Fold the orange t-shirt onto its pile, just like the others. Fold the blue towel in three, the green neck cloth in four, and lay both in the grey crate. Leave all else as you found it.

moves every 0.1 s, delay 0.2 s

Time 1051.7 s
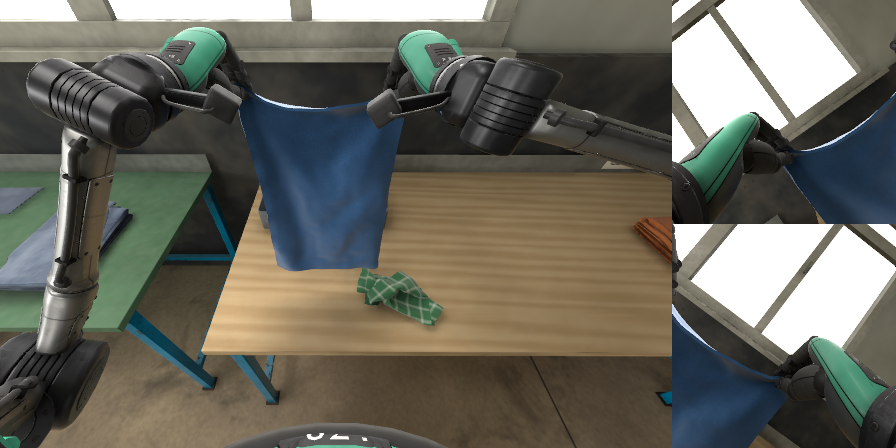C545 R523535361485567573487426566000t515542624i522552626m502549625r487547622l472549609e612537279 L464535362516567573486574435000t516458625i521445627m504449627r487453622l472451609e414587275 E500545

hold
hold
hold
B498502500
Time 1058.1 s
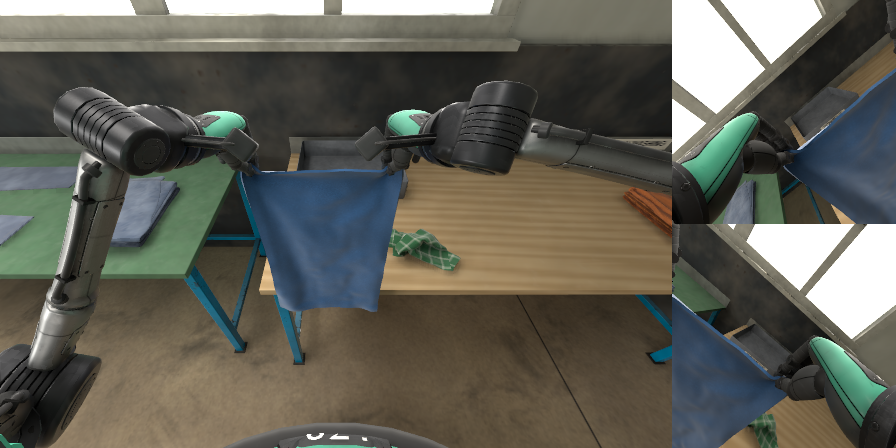C545 R524561348493593537484462591000t515542624i522552626m503549625r487547622l472549609e611538280 L463562348507593537483538409000t516458625i521445627m504449626r487453622l472451609e412589271 E500545

hold
hold
hold
hold
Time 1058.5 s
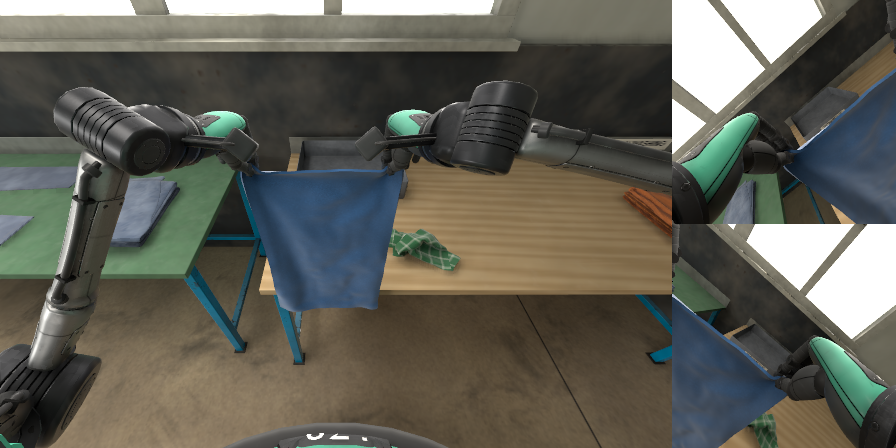C545 R524561348493593537484462591000t515542624i522552626m503549625r487547622l472549609e611538280 L463562348507593537483538409000t516458625i521445627m504449626r487453622l472451609e412589271 E500545

hold
hold
hold
hold
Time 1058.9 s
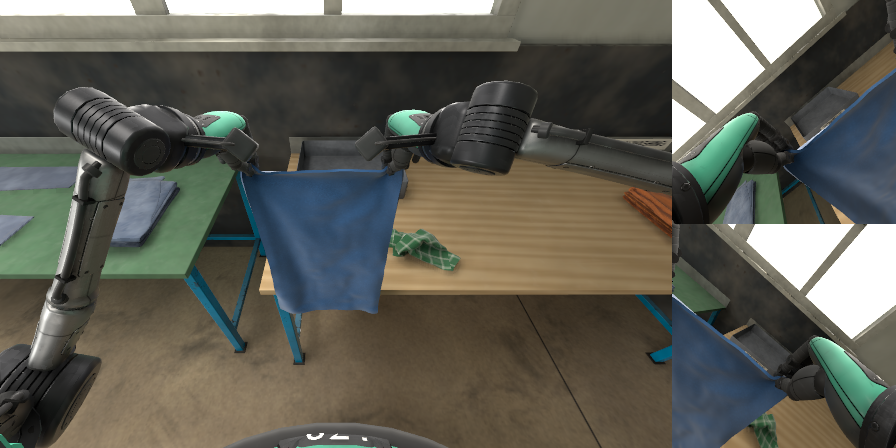C545 R524561348493593537484462591000t515542624i522552626m503549625r487547622l472549609e611538280 L463562348507593537483538409000t516458625i521445627m504449626r487453622l472451609e412589271 E500545

hold
hold
hold
hold
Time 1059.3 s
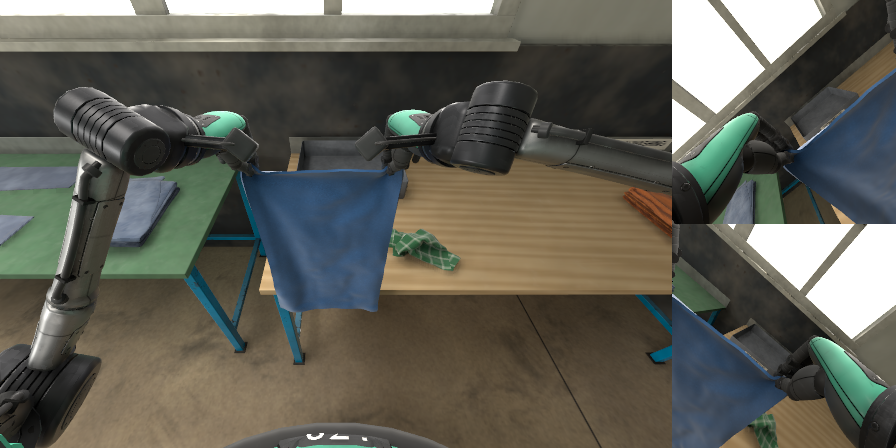C545 R524561348493593537484462591000t515542624i522552626m503549625r487547622l472549609e611538280 L463562348507593537483538409000t516458625i521445627m504449626r487453622l472451609e412589271 E500545

hold
hold
R500499505 L499500505
R500500510 L499500510
R500500513 L499500514
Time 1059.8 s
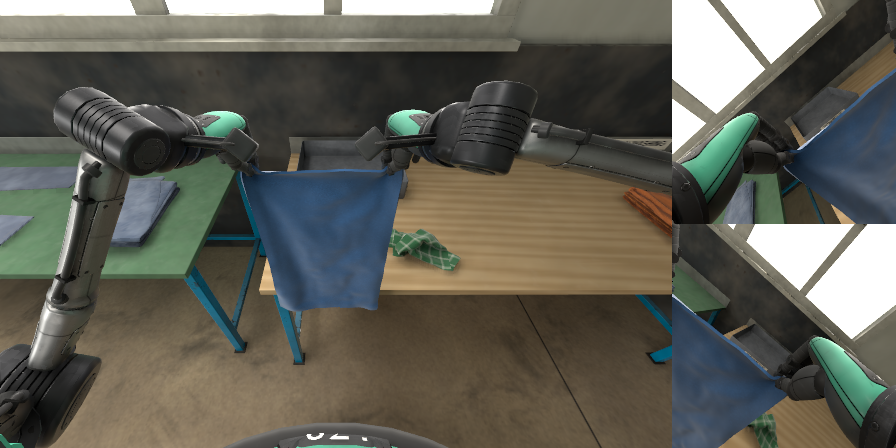C545 R524561348493593537484462591000t515542624i522552626m503549625r487547622l472549609e611538280 L463562348507593537483538409000t516458625i521445627m504449626r487453622l472451609e412589271 E500545

R500501515 L499500515501500500500
R500501516501500500500 L500501516
R500501516 L500501516501499500500
R501501516501500500500 L499500516
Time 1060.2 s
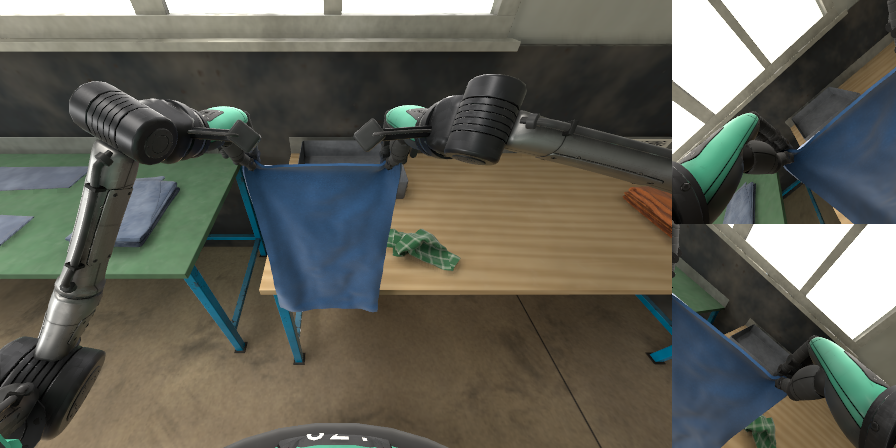C545 R524561353493593537485462591000t515542624i522552626m503549625r487547622l472549609e610539282 L463562354507593537483538409000t516457625i521445627m504449626r487453622l472451609e412588273 E500545

R501501517 L499501517501500499500
R500502518501500500500 L499502518
R500502518502500500500 L499503518502500500500
R500503517 L499504517
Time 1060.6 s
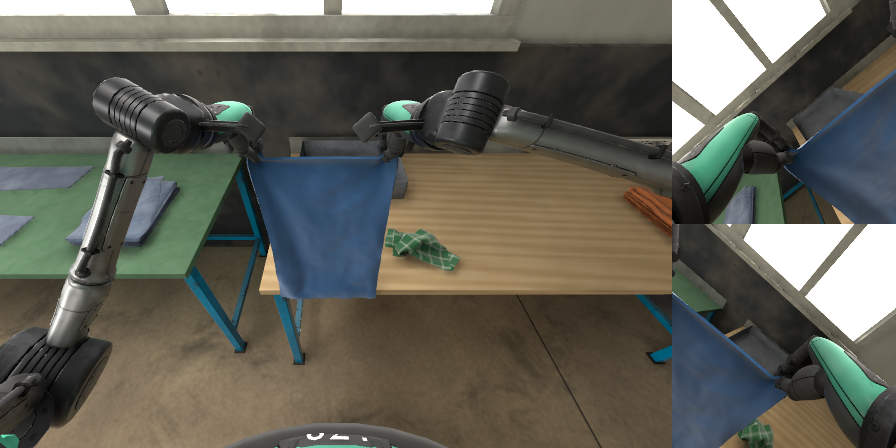C544 R524562361493592538484461591000t515542624i522552626m503549625r487547622l472549609e608540284 L463563361507592538484539409000t516457625i521445627m504449626r487453622l472451609e414587276 E500545

R500505517 L500505517502500500500
R500508517502500500500e496502504 L500508516
R501511516e497502503 L500511516502500500500
R501515516502500500500 L499514516502500499500
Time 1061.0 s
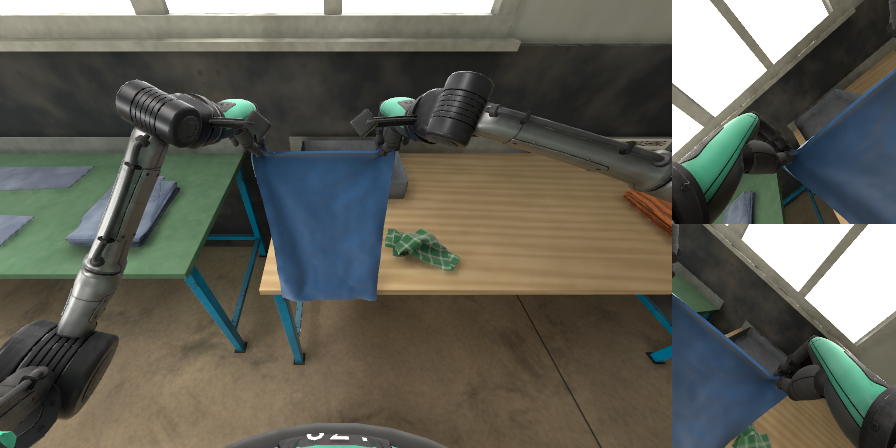C545 R524563369493592540484460590000t515542624i522552626m503549625r487547622l472549609e605541287 L463565369507591540484541410000t516457625i521445627m504449626r487453622l472451609e415586277 E500545

R500517516502500500500 L499516516502500499500
R500519515502500500500 L499518516502499500500
R500520515502500500500 L499520515502499500500
R501521515502500500500 L500521515502500500500
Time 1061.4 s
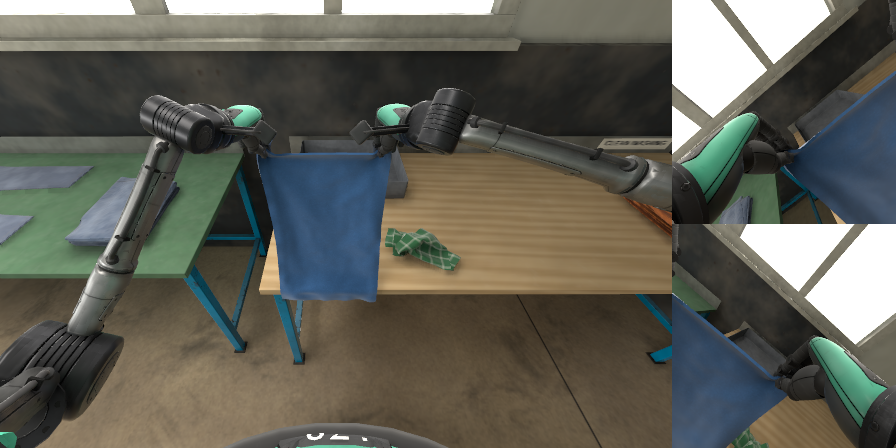C545 R524570377493590542484457589000t515542624i522552626m503549625r487547622l472549609e603544289 L463571377508590542484543411000t516457625i521445627m504449626r487453622l472451609e417587277 E500545

R500520515502500501500 L500520515502500500500
R500520515502500501500 L500519515502500500500
R501518515502500500500 L499518515502500499500
R501517515502500500500 L499516516502500499500
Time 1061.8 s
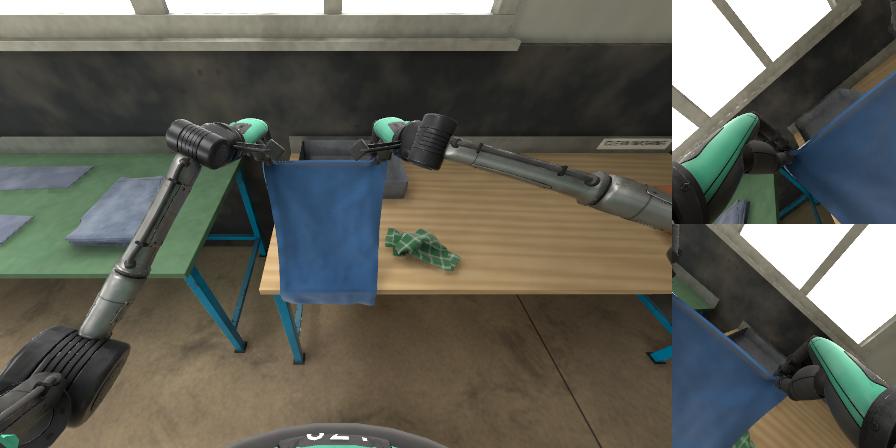C545 R524578383492589544485455588000t515542624i522552626m503549625r487547622l472549609e600547290 L463579383508589544484545412000t516457625i521445627m504449627r487453622l472451609e418589276 E500545

R500517515502500500500e493505504 L499516516502500500500
R500516514502500500500 L500515515502500500500
R501514514502500500500 L500515514502500500500
R500515514 L500513514502500500500
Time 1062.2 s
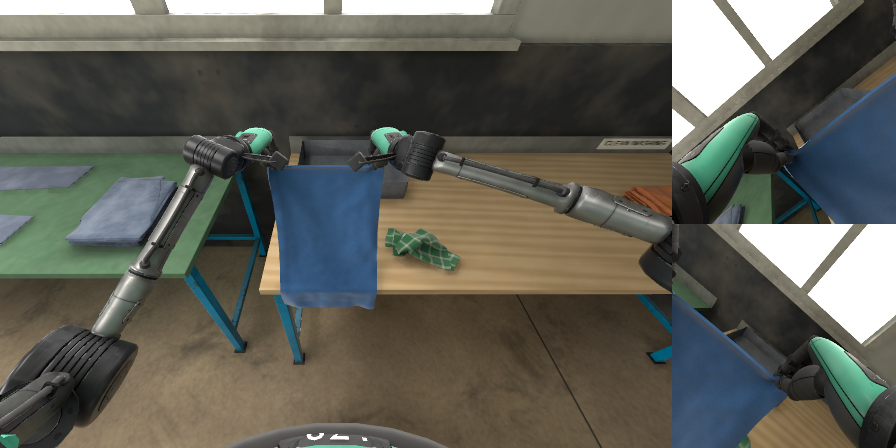C545 R524586390492588546485453587000t515542624i522552626m503549625r487547622l472549609e597551292 L463587390509588547485547413000t516457625i521445627m504449627r487453622l472451609e420589277 E500545

R500514514502500500500 L499513514502500500500
R500514513 L499513513
R501513512502500501500 L500513512502499500500
R501512511 L500512512
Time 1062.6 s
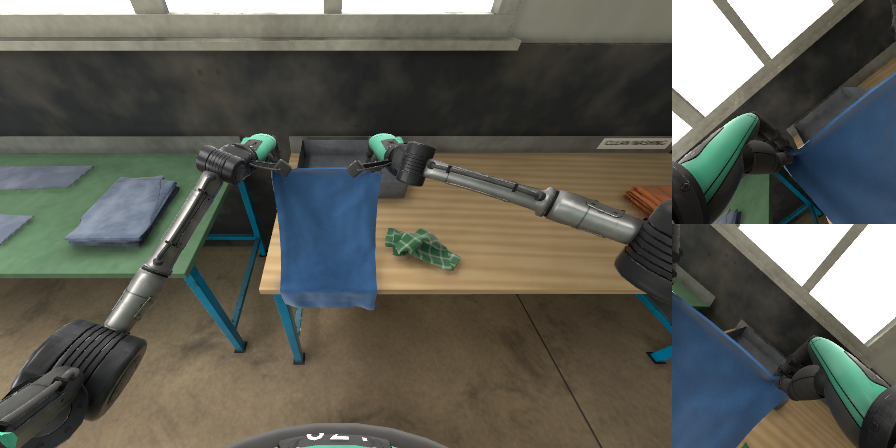C545 R524592397492587548485451586000t515542624i522552626m502549625r487547622l472549609e593554293 L463593397509587549484550415000t516457625i521445627m504449627r487453622l472451609e423589278 E500545

R501512510501500500500 L500511511501500500500
R500510510502500500500 L500510510501500499500
R500509510 L499510509501500499500
R500508508 L499509508501500500500
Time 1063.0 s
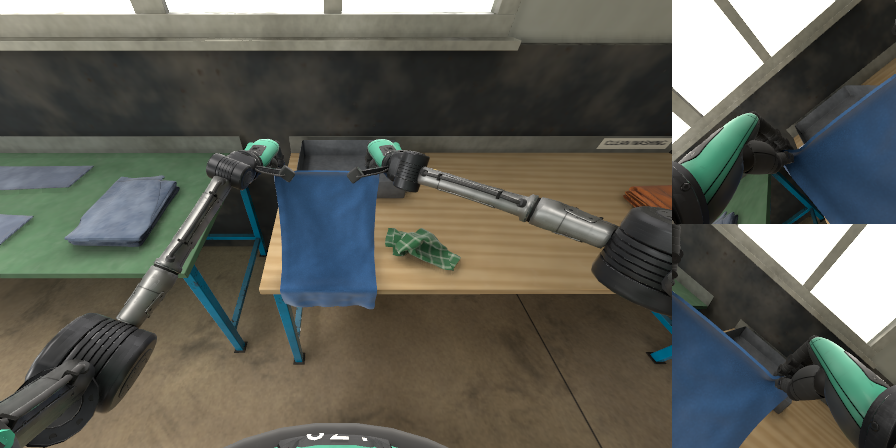C545 R524597402491586550485449585000t515542624i522552626m503549625r487547622l472549609e589557295 L463598402509586550485551415000t516457625i521445627m504449627r487453622l472451609e425588280 E500545

R501507507 L499507507501500500500
R501504504501500500500 L500504504501500500500
hold
hold
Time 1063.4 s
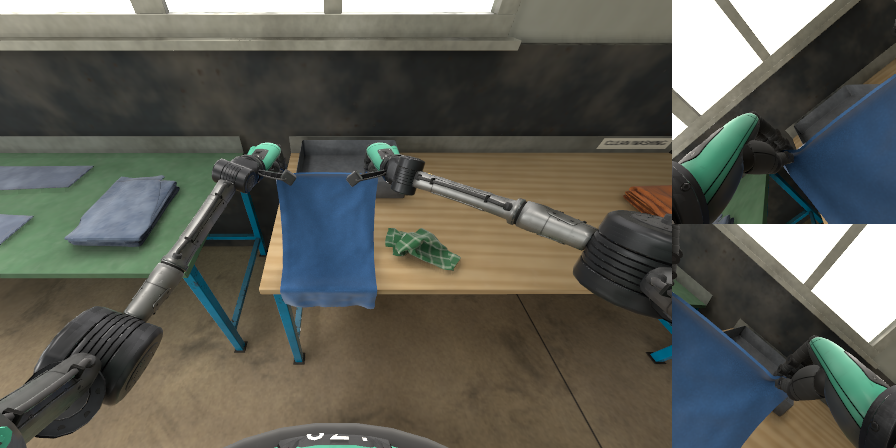C545 R524601406491586551485448584000t515542624i522552626m503549625r487547622l472549609e585559296 L463603406509585551485552416000t516457625i521445627m504449627r487453622l472451609e427587282 E500545

hold
R500500499
hold
hold
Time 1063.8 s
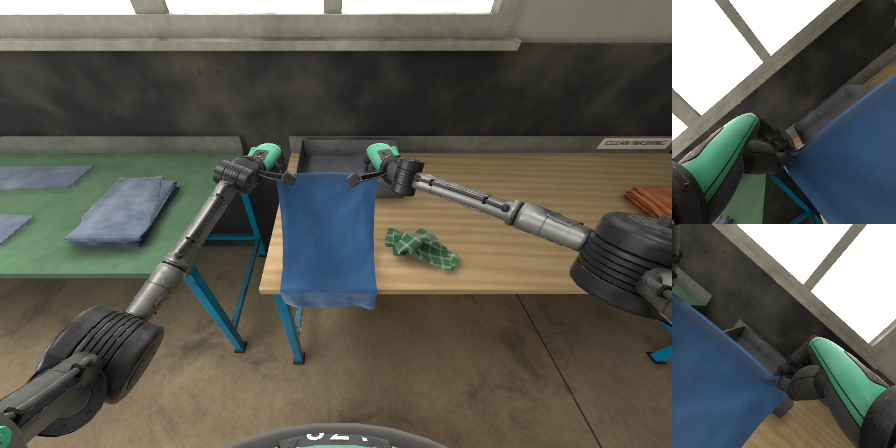C545 R524602406491585552485447584000t515542624i522552626m503549625r487547622l472549609e585559296 L463603406509585552485553416000t516457625i521445627m504449627r487453622l472451609e427587282 E500545

hold
hold
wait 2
B502500500
B508500500
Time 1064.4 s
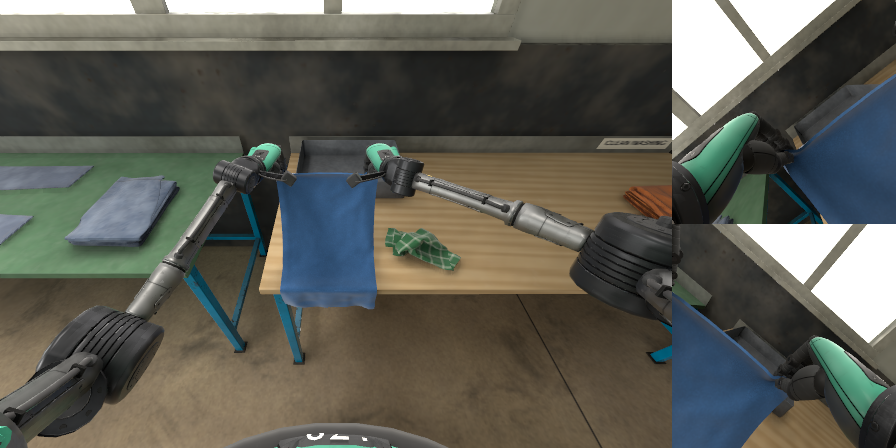C545 R524602406491585552485448584000t515542624i522552626m503549625r487547622l472549609e585559296 L463603406509585552485553416000t516457625i521445627m504449627r487453622l472451609e427587282 E500545

B516500500
B523500500
B527500500
B526500500
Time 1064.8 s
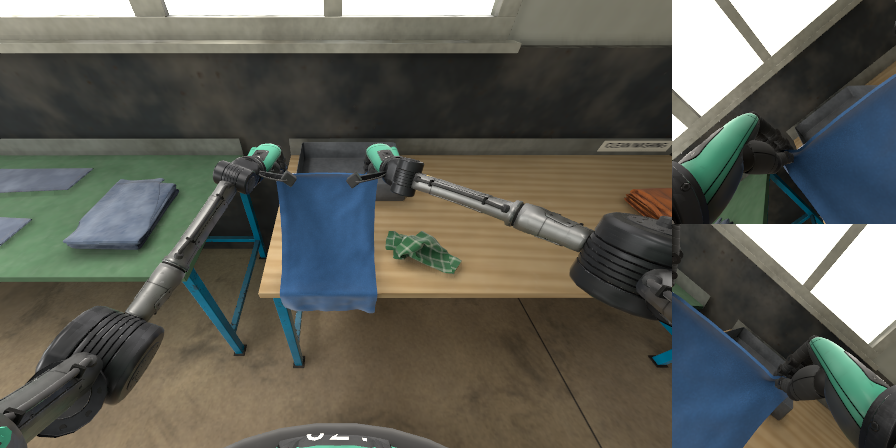C544 R524601406491585552485447584000t515542624i522552626m502549625r487547622l472549609e585560297 L463602407509585552485553417000t516457625i521445627m504449627r487453622l472451609e427588283 E500545

B521500500
B513500500
hold
hold
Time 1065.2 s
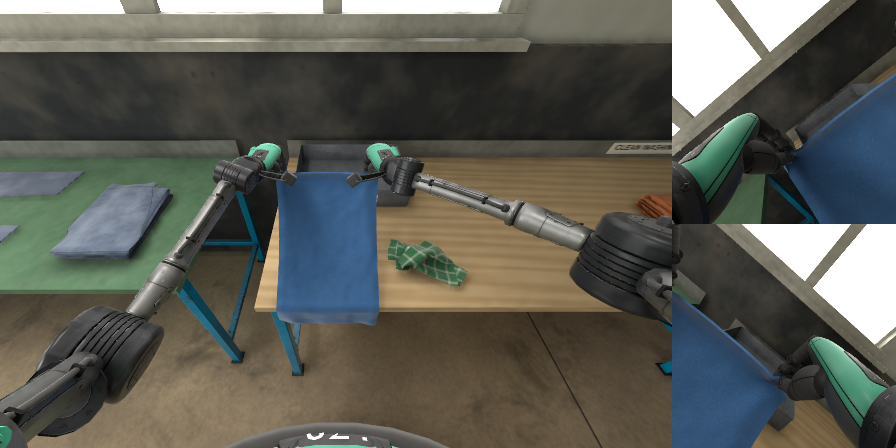C545 R524603406491585551485448584000t515542624i522552626m502549625r487547622l472549609e585559293 L463604406509585551485552416000t516457625i521445627m504449627r487453622l472451609e427587279 E500545

hold
hold
hold
hold
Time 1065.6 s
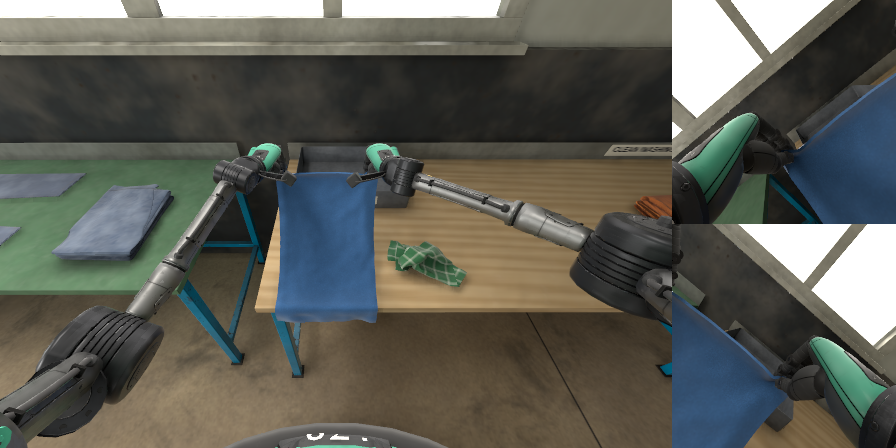C544 R524601406491585552485447584000t515542624i522552626m502549625r487547622l472549609e585559297 L463602407509585552485553416000t516457625i521445627m504449627r487453622l472451609e427588283 E500545

hold
hold
hold
hold
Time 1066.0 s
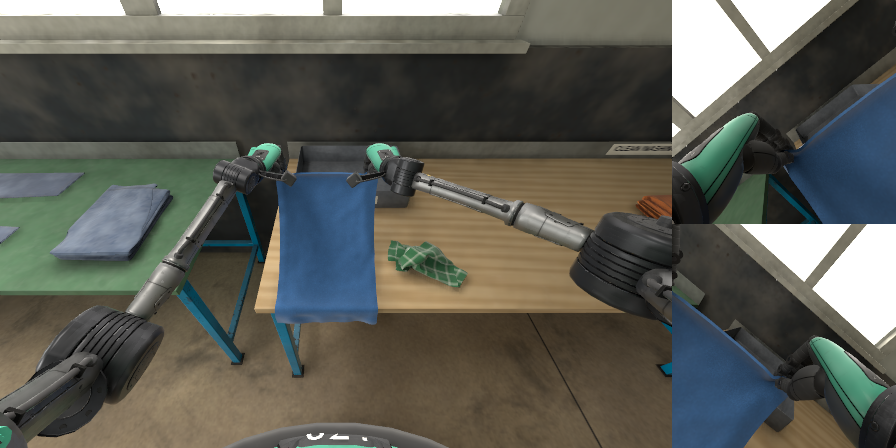C545 R524602406491585552485448584000t515542624i522552626m503549625r487547622l472549609e585559295 L463603406509585552485553416000t516457625i521445627m504449627r487453622l472451609e427587282 E500545

hold
hold
hold
hold
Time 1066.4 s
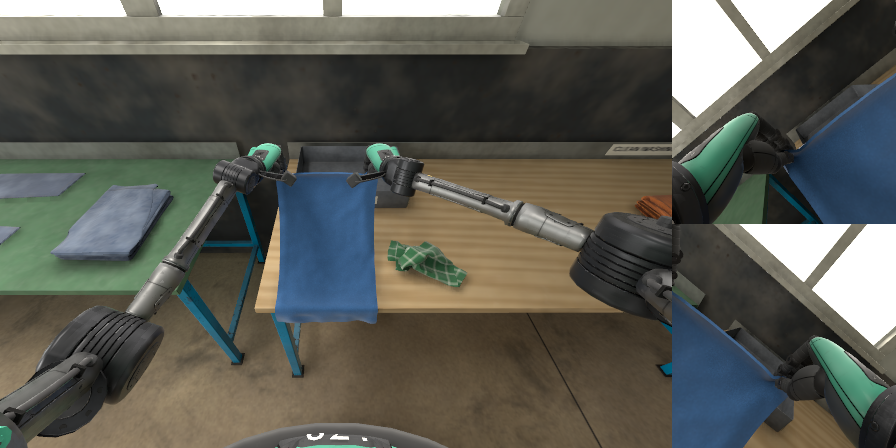C545 R524602406491585552485448584000t515542624i522552626m503549625r487547622l472549609e585559296 L463603406509585552485553416000t516457625i521445627m504449627r487453622l472451609e427587282 E500545

R500500499 L500500499
R500505499e498516496 L500504499e502506500
R500512500e496532493 L500512500e503514499
R500521500e495541493 L500520500e503522500
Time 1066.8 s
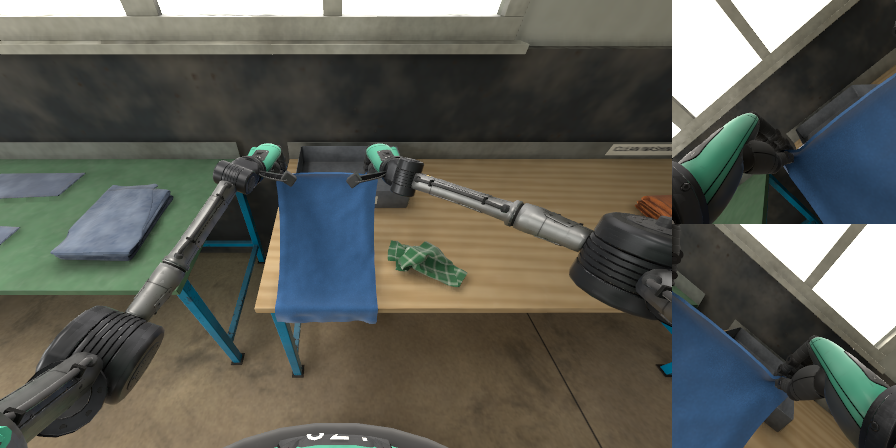C545 R524602406491585552485447584000t515542624i522552626m503549625r487547622l472549609e585559296 L463603406509585552485553416000t516457625i521445627m504449627r487453622l472451609e427587282 E500545

R499524500500500500500e494544493 L500525500e503525500
R499525500e493542494 L500525500e503525499
R500521500e495535495 L499521500500500500500e502523500
R500519500e496531497 L500518500e502522501
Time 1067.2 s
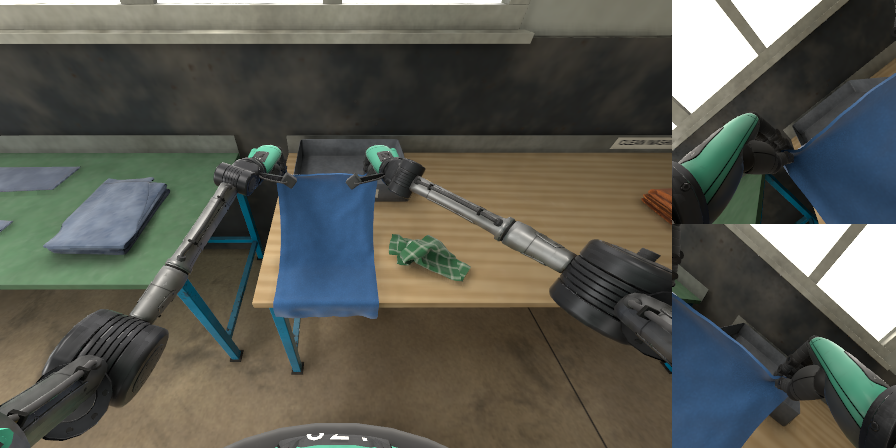C545 R524604405491585551485448584000t515542624i522552626m502549625r487547622l472549609e582571291 L463605405509585552485552416000t516457625i521445627m504449627r487453622l472451609e429589280 E500545

R500519500e497530497 L500519500e501523501
R500521499e496532497 L500520500e501524500
R500520500e496532497 L500520500e501524500
R500520500500500500500e495532497 L500520500e501524500
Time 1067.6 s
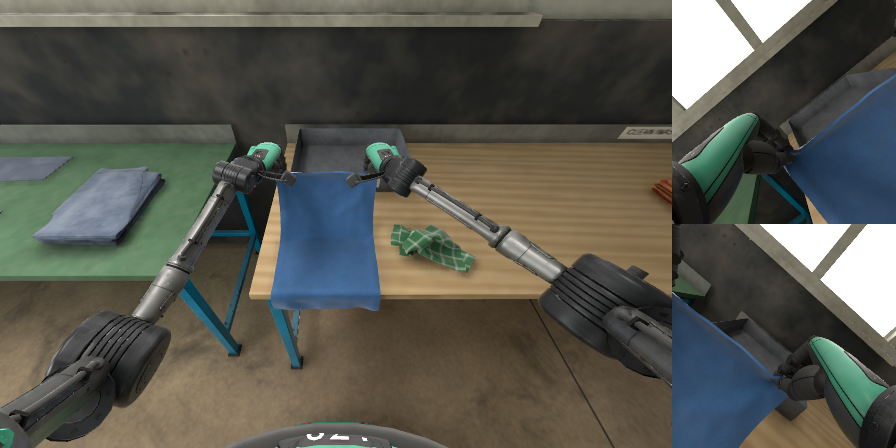C546 R524603404491585552485448584000t515542624i522552626m502549625r487547622l472549609e581573289 L463605404509585552485552416000t516457625i521445627m504449627r487453622l472451609e430588279 E500545

R500519500e495532497 L500519500e500524501
R499518500e494533497 L500518499e500524501
R499515499e494532497 L499514500e500524501
R500508499e494527497 L499508500e501519502
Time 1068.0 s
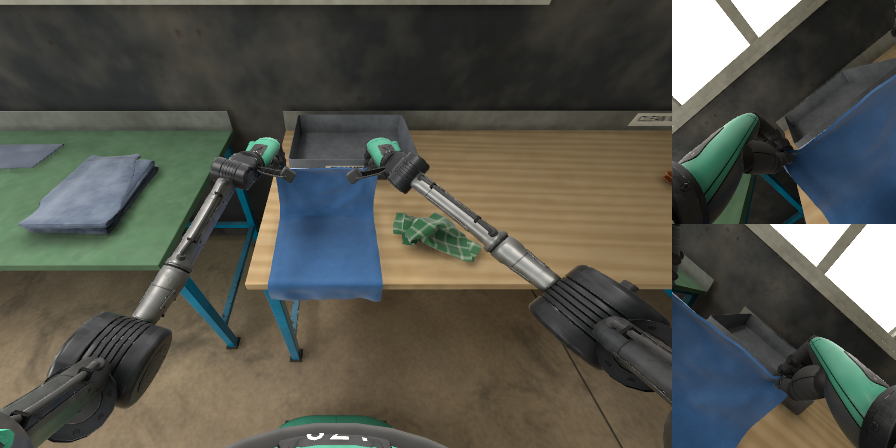C547 R524603402491585551485448584000t515542624i522552626m502549625r487547622l472549609e579577285 L463604402510585552485552416000t516457625i521445627m504449627r487453622l472451609e430589277 E500545

R500501500e494515497 L500501500
hold
hold
hold
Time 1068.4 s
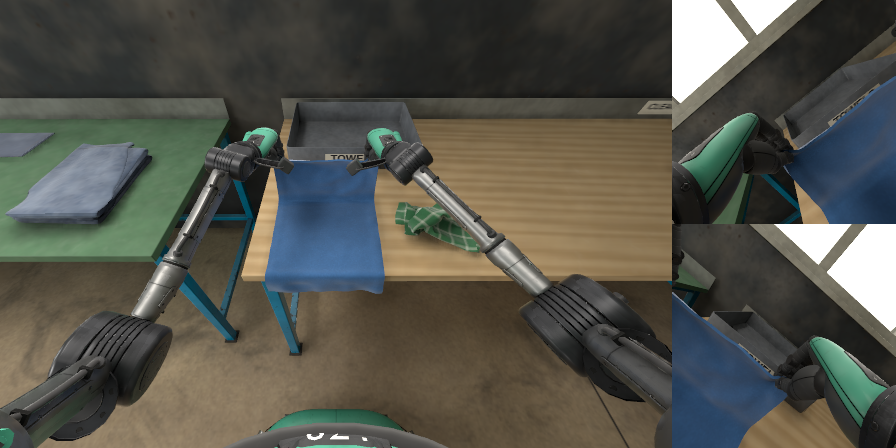C548 R524599400491585552485447584000t515542624i522551626m502549625r487547622l472549609e576582283 L463600400509585552485553416000t516457625i521445627m504449627r487453622l472451609e430590276 E500545

hold
R500507500502500501500 L500507500503500500500
R499511499505500501500 L500511499505500499500
R499513497506500501500 L500513496505500499500
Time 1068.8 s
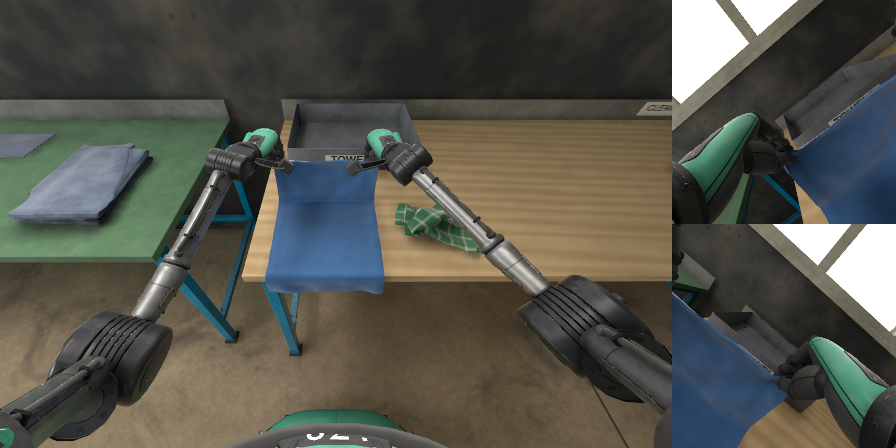C548 R524600400491585552485447584000t515542624i522551626m502549625r487547622l472549609e576582283 L463601401509585552485553417000t516457625i521445627m504449627r487453622l472451609e430590276 E500545

R499512495506500501500 L500512494506500499500
R500512489505500501500 L500513489505500500500
R500511483504500501500 L500512483504500500500
R501512478504500501500 L500512479504500499500
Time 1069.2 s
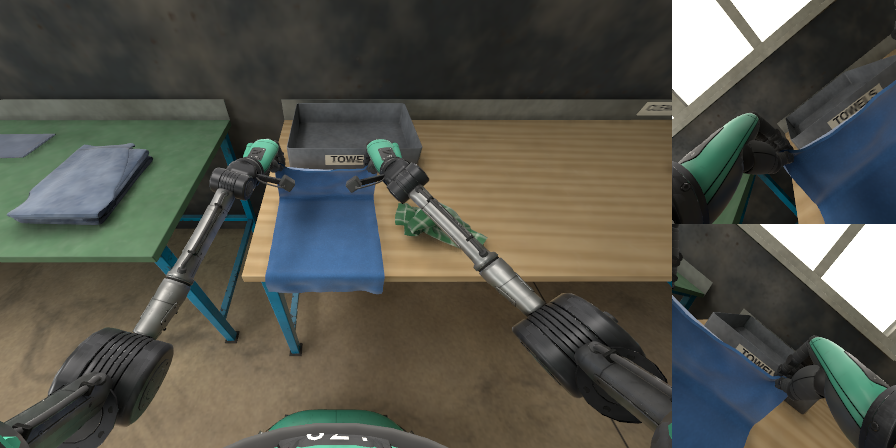C548 R523606398489580559486440579000t515542624i522551626m502549625r487547622l472549609e574588277 L463607398510580559486560422000t516457625i521445627m504449627r487453622l472451609e431595270 E500545

R500513476504500501500 L500513477504500499500
R500515477503500501500 L500515478504500500500
R499516480503500500500 L500517480503500499500
R499518482503500500500 L500518481503500499500
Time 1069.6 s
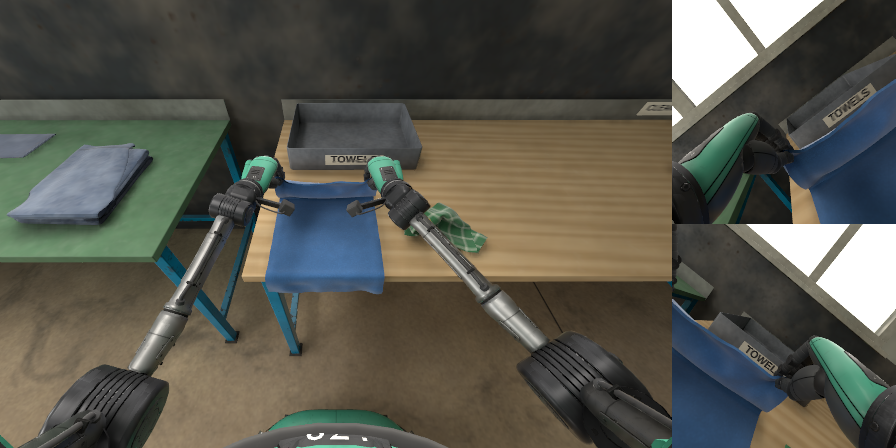C548 R524611389489576564487435575000t515542624i522551626m502549625r487547622l472549609e575595266 L463612389511576564486565425000t516457625i521445627m504449627r487453622l472451609e431600259 E500545

R500519482503500501500 L500519482503500500500
R499519483503500501500 L500519484503500500500
R500519484503500500500 L500518485503500499500
R500518486503500500500 L500519486
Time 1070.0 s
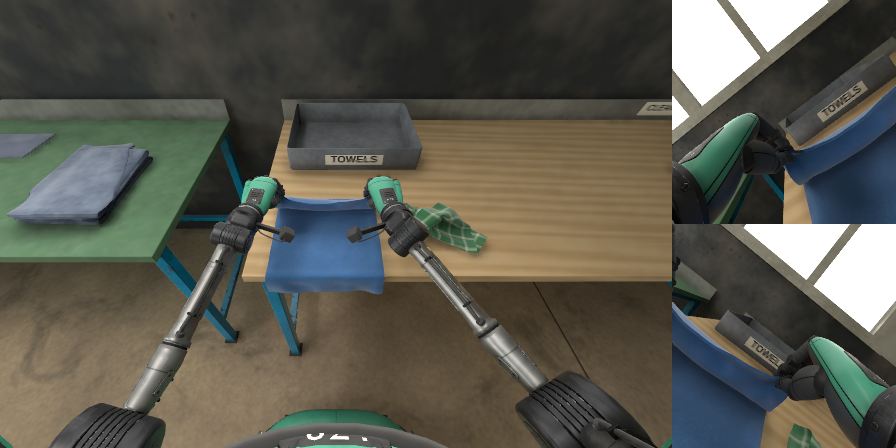C548 R524618382488574567487432572000t515542624i522551626m502549625r487547622l472549609e573600258 L463619382512573567487568428000t516457625i521445627m504449627r487453622l472451609e432603252 E500545

R500518488502500501500 L500519487502500500500
R499517489501500501500 L500517489
R499515490502500500500 L500516491501500500500
R499514492502500500500 L500514493501500500500
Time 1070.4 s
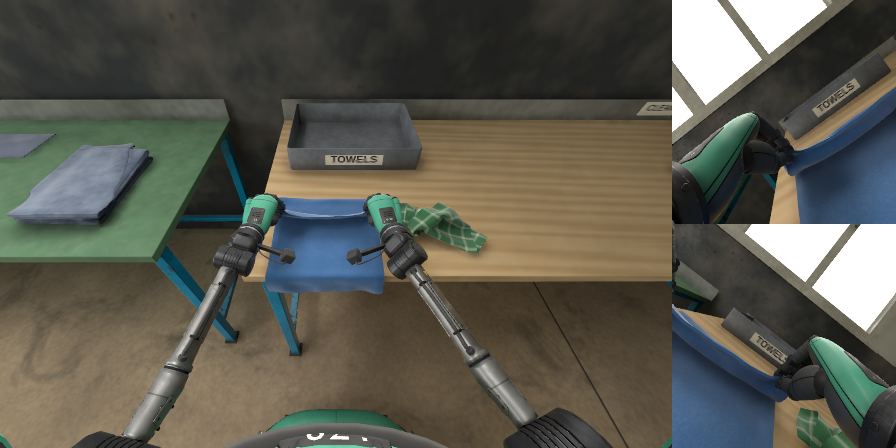C548 R524626376488571569488430570000t515542624i522551626m502549625r487547622l472549609e566604249 L463627376512571570487571430000t516457625i521445627m504449627r487453622l472451609e434605245 E500545

R500512494 L500512493501500500500
R500507496 L500507496
hold
hold
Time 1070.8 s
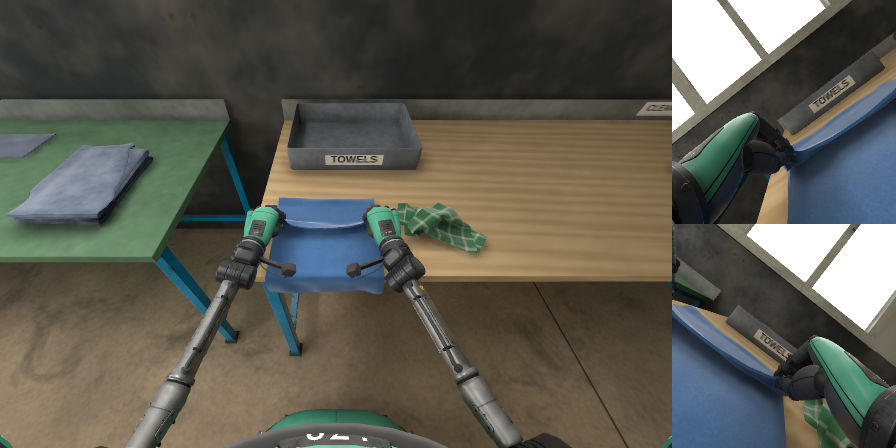C548 R524631373488570571488428569000t514542624i522551626m502550625r487547622l472549609e559606243 L463632373512570571487572431000t516457625i521445627m504449627r487453622l472451609e435606242 E500545

hold
hold
hold
R500499501
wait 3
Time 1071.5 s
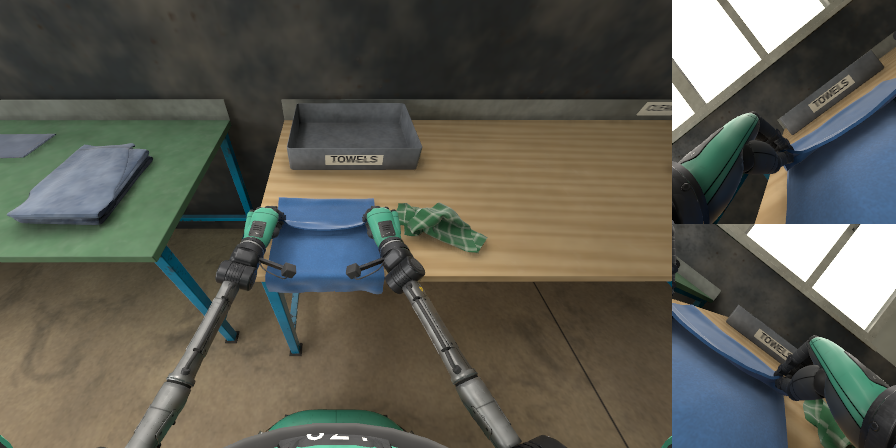C548 R524631373488570571488428569000t514542624i522551626m502550625r487547622l472549609e559606243 L463633373512570571487572431000t516457625i521445627m504449627r487453622l472451609e435606241 E500545

Rt505533482i497480490m502493495r500503500l499502500 Lt503466482i498521490m501510494r500498500l500498500
Rt502513493i499495497m501504499r500508500l498511501 L500500500501500499500t501487493i499503498m500498498r499489501l499492501
Rt501489499i499513499m501513500r500517501l499523501 Lt499512499i500489499m500484499r499477502l499482501
R500499499t500479500i499519499m501516500r500520501l501522500 L500499499t499522500i500484500m501480499r500476501l500481500
Rt501476501i499519499m501516500r501513500l502513499 Lt499525500i500484498m501482499r501486499l501488499
Rt500487501i500510500m501511501r500509499l501505499 L500499499t499513500i500492499m500492500r501496498l501492499
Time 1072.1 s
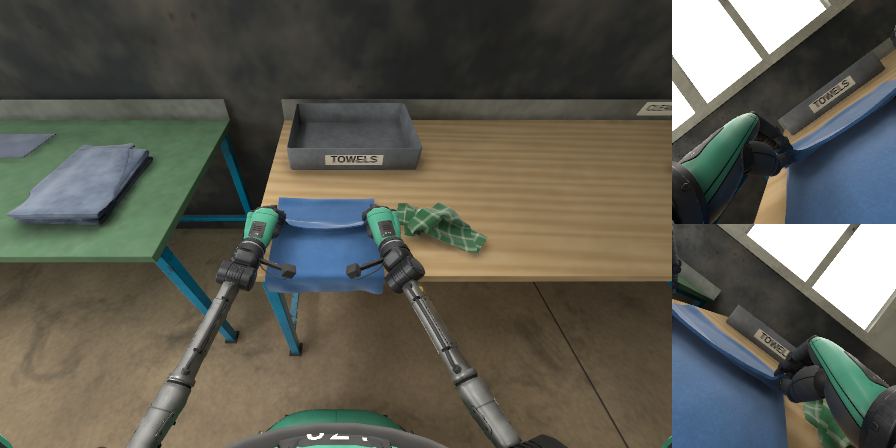C548 R524631373488570571488428569000t514541623i522555626m503556625r487556622l470561611e559606243 L463633373513569571488572432000t516458623i521441626m503444625r487441623l471441610e435606241 E500545

R500499499t500497500r500505499 L500499499500499500500t500503500m500498500
Ri500499500m500502500 Lm500501500l501497500
Rt500501500i500499500 Li500501500m500501500
Ll500499500
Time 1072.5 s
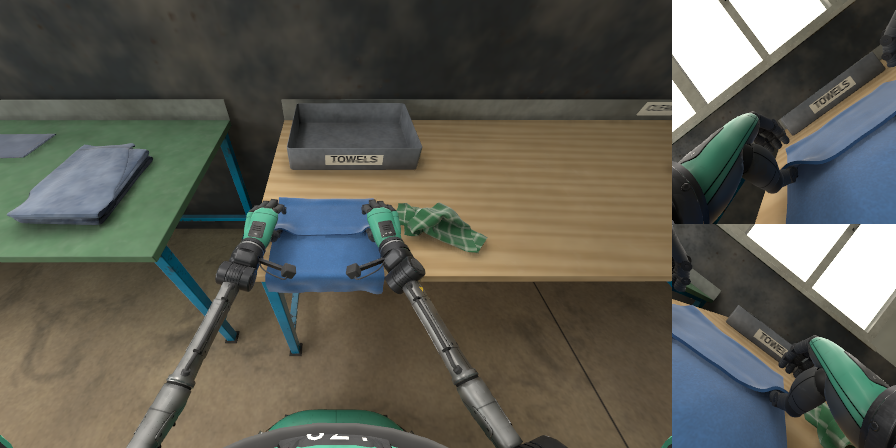C548 R524631373488570571488428569037t515520624i521573625m504572625r487571622l472574610e559606243 L463632373513569571488572432037t515480624i521427625m504427625r488427622l472427609e436606241 E500545

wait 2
R500498492501500501500t500497500i500503500m500503500r500503500l500503500 L500498492t500503500i500497500m500497500r500497500l500497500
R500497484 L500497485
R501496479e510501482 L500495479500501500500
R501496477e512500480 L500495476
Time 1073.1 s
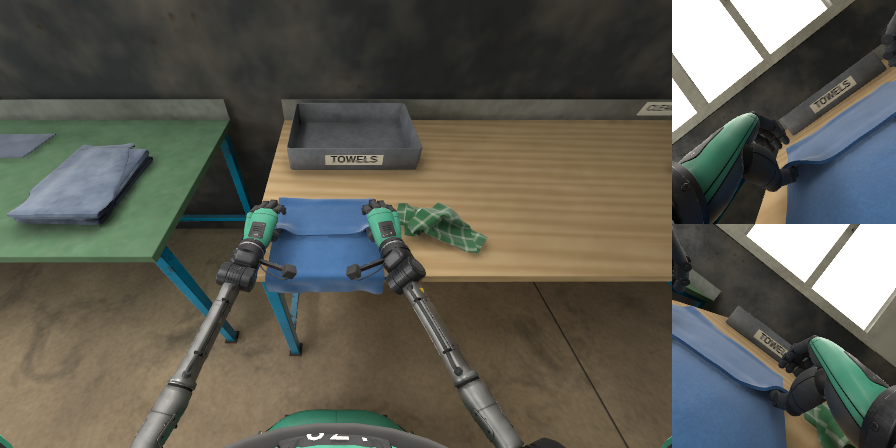C548 R523631370487569571489428568039t515520624i521574625m504574625r487574622l472576610e559606239 L463632370512569571489572432039t515480624i521427625m504426625r488426622l472424609e436606237 E500545

R501495474e509500477 L500495474499500501500
R501494472e508499474 L499495473
R501494470499500500500e510498473 L499493470499500500500
R501493468 L499492468
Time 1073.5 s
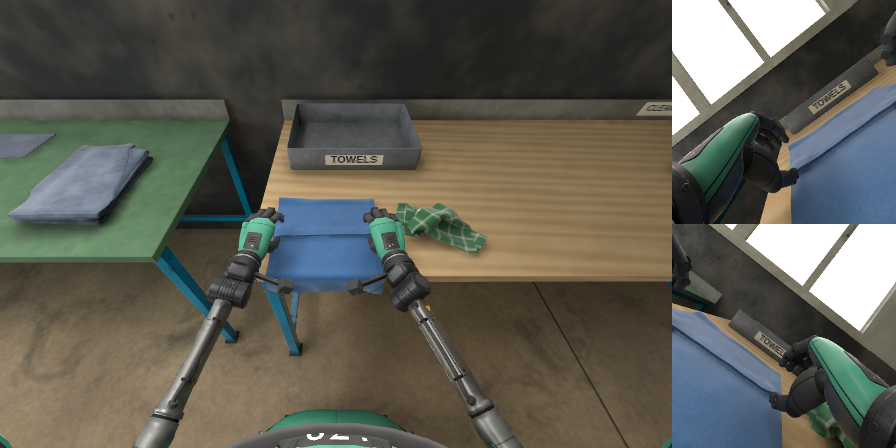C548 R524628360487569571488428568042t515518624i521575625m504575625r487575622l472577610e564606229 L463630360512570571488572431041t515481624i521425625m504425625r488425622l472423609e435606226 E500545

R501492467499500500500 L499492467499500500500
R502492467498500500500 L499493467498500500500
R501494467 L499494468
R501497468499500499500 L500496468499501501500
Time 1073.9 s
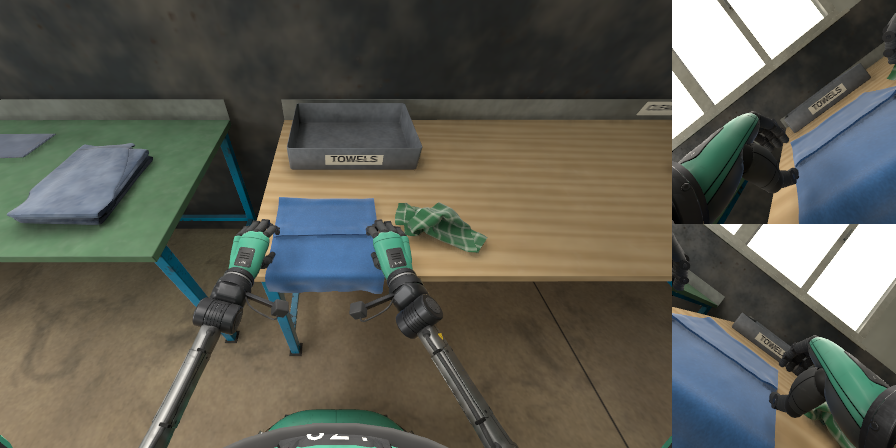C548 R524625346487570570489429569042t515518624i521575625m504575625r487575622l472577610e568604216 L462626346512571569488571430041t515481624i521425625m504425625r488425622l472423609e434603212 E500545

R501500469499500499500 L500500469499501501500
R501504470498500500500 L500504470498500500500
R501508472 L500508472
R501511474499500500500 L500511474499500500500
